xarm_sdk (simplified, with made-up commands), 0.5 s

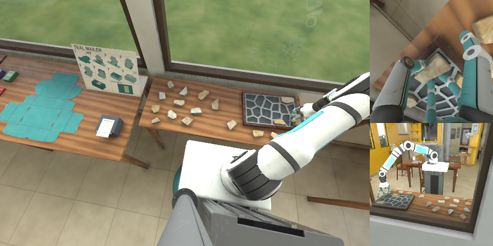R 505 -454 53, 0 0 -100, 11 99 0, 33, tips 0 -26 147, 89 -29 145, 14 20 146, -14 18 146, -89 -29 145. Base. Camera 0 194 895, 38 7 -92, 17 -98 0
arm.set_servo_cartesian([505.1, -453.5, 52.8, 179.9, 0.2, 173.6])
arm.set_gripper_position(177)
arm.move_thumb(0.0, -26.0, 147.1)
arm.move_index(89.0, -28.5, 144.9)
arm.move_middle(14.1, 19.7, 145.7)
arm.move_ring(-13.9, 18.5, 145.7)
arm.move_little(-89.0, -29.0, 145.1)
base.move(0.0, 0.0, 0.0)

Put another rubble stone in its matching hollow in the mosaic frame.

arm.set_servo_cartesian([504.7, -450.2, 50.8, 179.9, 0.2, 173.6])
arm.set_gripper_position(97)
arm.move_thumb(0.0, -6.4, 137.0)
arm.move_index(89.3, -29.0, 144.9)
arm.move_middle(15.0, 4.7, 139.7)
arm.move_ring(-15.0, 4.5, 140.0)
arm.move_little(-88.7, -28.8, 145.2)
